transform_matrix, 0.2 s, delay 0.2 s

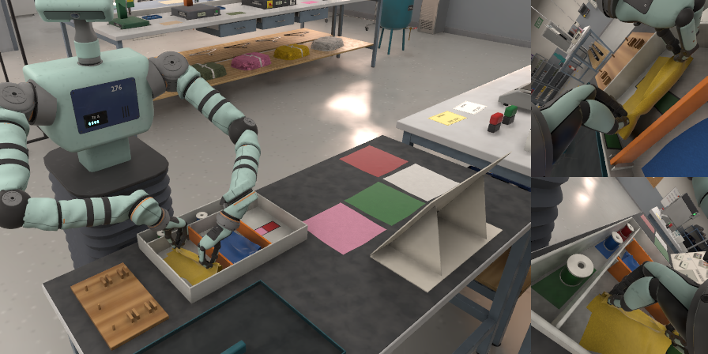R 354 31 39, 0 0 -100, 1 100 0, 0, tips 13 31 105, 17 41 105, 4 39 104. L 496 53 51, 0 0 -100, 1 100 0, 0, tips 13 -36 103, 16 -47 104, 4 -46 104. Base. Camera 1310 -441 856, -66 56 -50, 65 76 0
right matrix: -1.000 0.008 -0.003 0.354 0.008 1.000 0.000 0.031 0.003 0.000 -1.000 0.039; gripper: 0.000; thumb: 0.013 0.031 0.105; index: 0.017 0.041 0.105; middle: 0.004 0.039 0.104
left matrix: -1.000 0.006 -0.004 0.496 0.006 1.000 -0.001 0.053 0.004 -0.001 -1.000 0.051; gripper: 0.000; thumb: 0.013 -0.036 0.103; index: 0.016 -0.047 0.104; middle: 0.004 -0.046 0.104
base: 0.000 0.000 0.000

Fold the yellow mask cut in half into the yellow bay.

right matrix: -1.000 0.008 -0.001 0.353 0.008 1.000 0.001 0.038 0.001 0.001 -1.000 0.031; thumb: 0.015 0.051 0.097; index: 0.016 0.028 0.099; middle: 0.004 0.034 0.102
left matrix: -1.000 0.005 -0.004 0.496 0.005 1.000 -0.001 0.055 0.004 -0.001 -1.000 0.048; thumb: 0.014 -0.049 0.097; index: 0.016 -0.037 0.100; middle: 0.004 -0.044 0.103
